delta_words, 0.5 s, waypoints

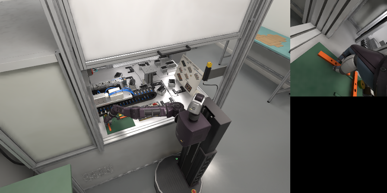R -340 1233 906, -1 100 1, -92 0 -38, 3, tips 13 27 105, 13 49 105, 6 37 61, -8 34 54, -18 33 49. Base. Camera 1252, 0 69 72, 100 0 0

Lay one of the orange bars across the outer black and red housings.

R right 10 up 35 away 5 cw 1 close 3t502515494i502485494m500500495r500500497l501500497 B501500500
